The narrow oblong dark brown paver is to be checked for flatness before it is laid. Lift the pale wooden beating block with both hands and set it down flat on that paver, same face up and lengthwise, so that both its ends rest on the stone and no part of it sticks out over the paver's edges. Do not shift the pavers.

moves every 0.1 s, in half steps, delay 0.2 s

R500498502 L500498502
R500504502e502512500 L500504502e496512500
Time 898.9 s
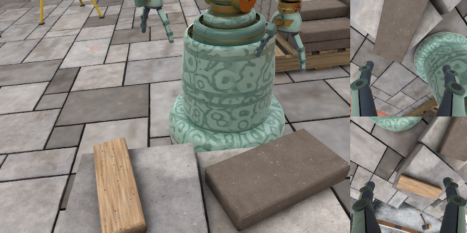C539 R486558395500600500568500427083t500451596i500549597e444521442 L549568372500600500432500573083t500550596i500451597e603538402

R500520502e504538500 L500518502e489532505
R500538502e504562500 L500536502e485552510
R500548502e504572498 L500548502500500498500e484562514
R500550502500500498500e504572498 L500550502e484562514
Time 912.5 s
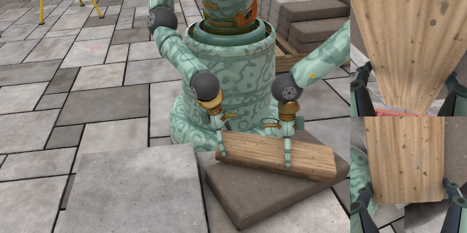C539 R525626374531594484468494405083t500450595i500547596e487566435 L561628362510596475531521593083t500547596i500452596e598539380

R495482505t500486491i500513493
R489470509t500491494i500509494
R480458519t500499499i500503498e455504514 L500498500498498500500
R469448530 L502498500498492500500
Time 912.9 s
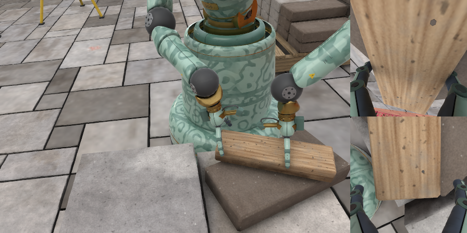C539 R525623374531594484468495405083t500437588i500560590e486566435 L561628362510596475531521593083t500547596i500452596e598539380

R459444541 L502498502500486500500
R452446548 L504498501500478500500
R448450553 L504496501500470500500e498506502
R444456555 L504496501498466500500i500573463
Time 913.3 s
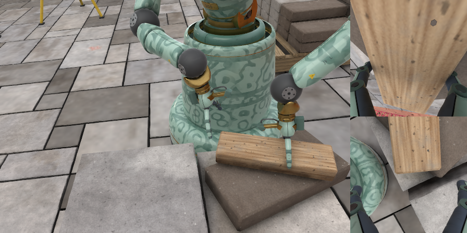C539 R517613381530594484468494405083t500438588i500562589e474567441 L561628362512596476524521595083t500547596i500452596e598540380

R444460555 L504498501498464500500
R448466553 L504498501498464500500
R452472550 L504496501500464500500
R461478541 L502498502500466500500
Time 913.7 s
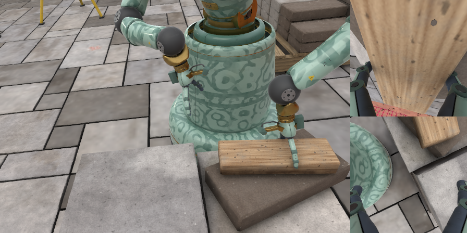C539 R505604392531594484468495405083t500438589i500562589e460568451 L562628362518596479500521598083t500547596i500452596e598542382

R471484530 L502498502498466500500t500457498i500573462
R484492516 L502496502498468500500
L500498502500470500500
L500498500500476500500
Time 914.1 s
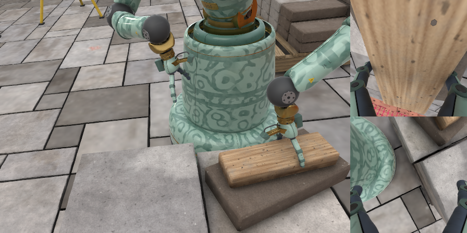C539 R498600400531594484468494405083t500438589i500562589e453567460 L563628362522596484476521595083t500547596i500452596e598544384

L500498502498484500500
L500498502498492500500
hold
hold
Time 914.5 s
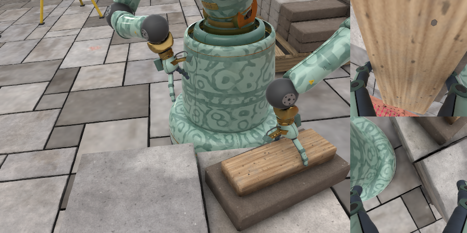C539 R498600400531594484468495405083t500438589i500562589e452567461 L563628363524596487462521590083t500547596i500452596e598546385

hold
hold
Lt500478503i500556491
L500496502500500500500t500501500i500520504
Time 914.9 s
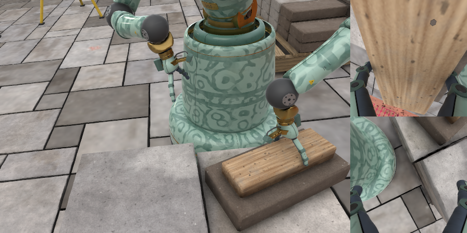C539 R498600400531594484468495405083t500438589i500562589e452567461 L563628363524596488461521590083t500547596i500452596e598546385

Lt500502500i500497500
L500494500t500501501i500493499
L498488500t500505498i500488495
L498482502t500512492i500484490e503486488
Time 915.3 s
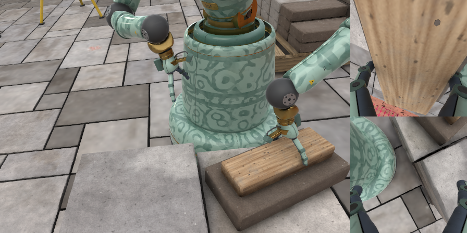C539 R498600400531594484468495405083t500438589i500562589e452567461 L563628363524596488461521590083t500553594i500451596e598546385

Re493496495 L497468504i500490493e504474481
L494452503t500506496i500495496
L493438505t500501500
R500498502 L491428507t500498502i500501501
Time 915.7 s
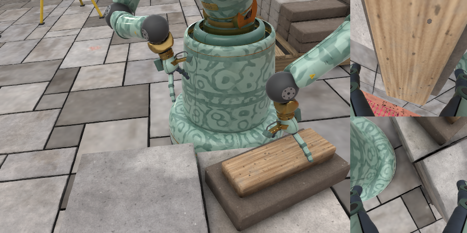C539 R498600400531594484468495405083t500438589i500562589e452567460 L562623363524596488461521590083t500563588i500438589e599543383

L489426507t500498501
L489432507
L491444507
L493458507
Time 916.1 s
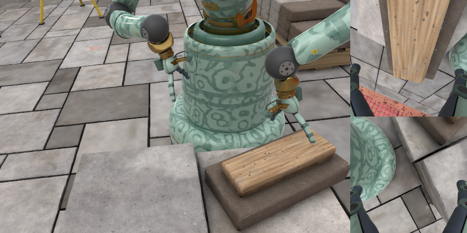C539 R498600400531594484468495405083t500438589i500562589e451566460 L560608364524596488461521590083t500562589i500438589e600530377

L496476502
hold
hold
L500498502
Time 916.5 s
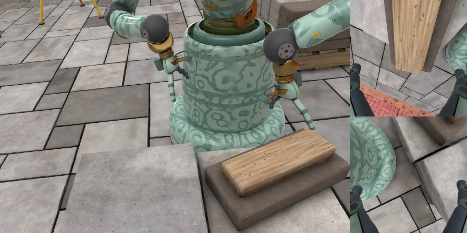C539 R498600400531594484468495405083t500438589i500562589e451566460 L559601365524596488461521590083t500561589i500439589e602527378

hold
hold
hold
hold
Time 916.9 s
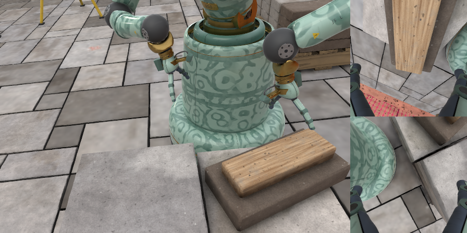C539 R498600400531594484468495405083t500438589i500562589e451566460 L559601365524596488461521590083t500561589i500439589e602527378

hold
hold
hold
hold
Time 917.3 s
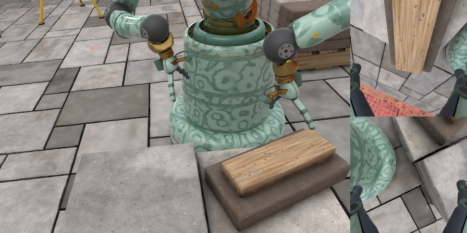C539 R498600400531594484468495405083t500438589i500562589e451566460 L559601365524596488461521590083t500561589i500439589e602527378

hold
hold
hold
hold
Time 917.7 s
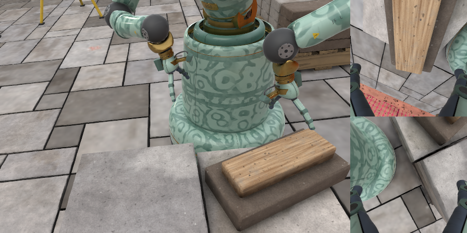C539 R498600400531594484468495405083t500438589i500562589e451566460 L559601365524596488461521590083t500561589i500439589e602527378

hold
hold
hold
hold
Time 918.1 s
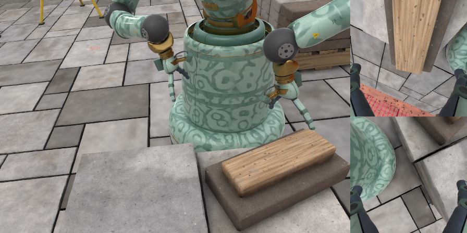C539 R498600400531594484468495405083t500438589i500562589e451566460 L559601365524596488461521590083t500561589i500439589e602527378

done
